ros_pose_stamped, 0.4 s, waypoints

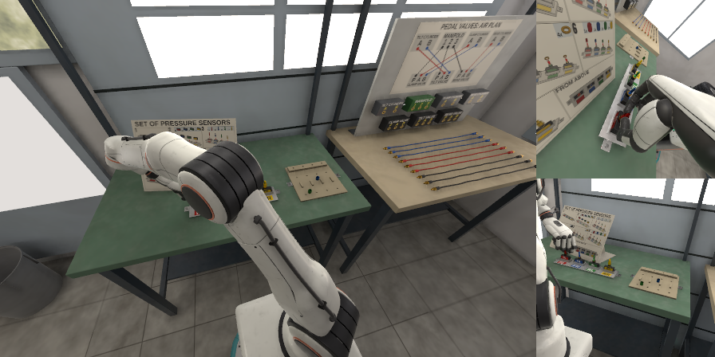R 559 250 917, 2 0 -100, -12 -99 -1, 0, tips 24 52 154, 27 82 156, 9 64 89, -15 60 80, -31 59 72. Base. Camera 20 134 1492, 68 -21 -70, -30 -95 0
pose: {position: {x: 0.5589, y: 0.2496, z: 0.9169}, orientation: {x: -0.998, y: 0.058, z: -0.010, w: 0.003}}
gripper: {position: 0.0000}
thumb: {thumb_x: 0.0243, thumb_y: 0.0519, thumb_z: 0.1537}
index: {index_x: 0.0265, index_y: 0.0816, index_z: 0.1559}
middle: {middle_x: 0.0090, middle_y: 0.0639, middle_z: 0.0887}
ring: {ring_x: -0.0146, ring_y: 0.0603, ring_z: 0.0800}
little: {little_x: -0.0313, little_y: 0.0595, little_z: 0.0724}
base: {forward: 0.0000, left: 0.0000, turn_left: 0.000}

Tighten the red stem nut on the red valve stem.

pose: {position: {x: 0.5583, y: 0.2521, z: 0.9144}, orientation: {x: -0.879, y: 0.477, z: -0.002, w: 0.002}}
thumb: {thumb_x: 0.0253, thumb_y: 0.0603, thumb_z: 0.1496}
index: {index_x: 0.0275, index_y: 0.0727, index_z: 0.1509}
middle: {middle_x: 0.0090, middle_y: 0.0640, middle_z: 0.0886}
ring: {ring_x: -0.0148, ring_y: 0.0599, ring_z: 0.0805}
little: {little_x: -0.0306, little_y: 0.0595, little_z: 0.0722}
base: {forward: 0.0000, left: 0.0001, turn_left: 0.000}
